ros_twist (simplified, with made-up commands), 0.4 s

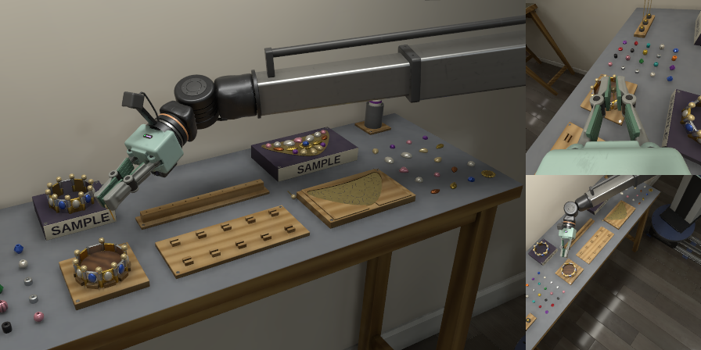R 1129 -40 973, 72 60 -35, 61 -79 -8, 7. Base. Camera 1120 754 1447, -24 -83 -50, -96 28 0

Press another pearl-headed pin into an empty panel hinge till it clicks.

twist: {linear: {x: 0.046, y: 0.012, z: -0.056}, angular: {x: 0.07, y: -0.28, z: -0.22}}
gripper: {position: 0.000}
cmd_vel: {linear: {x: 0.000, y: 0.000}, angular: {z: 0.000}}
